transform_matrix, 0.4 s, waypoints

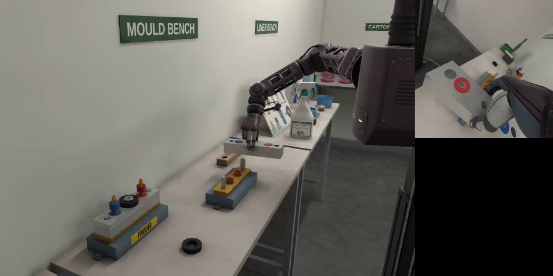R 377 -346 137, 0 0 -100, 22 97 0, 48, tips 13 9 105, 19 70 105, 5 70 105, -8 36 47, -18 35 42. Base. Camera 365 852 559, 14 -94 -32, -99 -15 0
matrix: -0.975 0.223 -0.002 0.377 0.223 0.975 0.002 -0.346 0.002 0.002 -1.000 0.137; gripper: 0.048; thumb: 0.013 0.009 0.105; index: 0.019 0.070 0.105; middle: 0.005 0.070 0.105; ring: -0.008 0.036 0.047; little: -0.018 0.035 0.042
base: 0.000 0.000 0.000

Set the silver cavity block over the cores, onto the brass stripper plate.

matrix: -0.996 -0.092 -0.004 0.393 -0.092 0.996 0.001 -0.315 0.004 0.001 -1.000 0.151; gripper: 0.033; thumb: 0.016 0.054 0.088; index: 0.018 0.046 0.100; middle: 0.004 0.046 0.098; little: -0.018 0.034 0.043
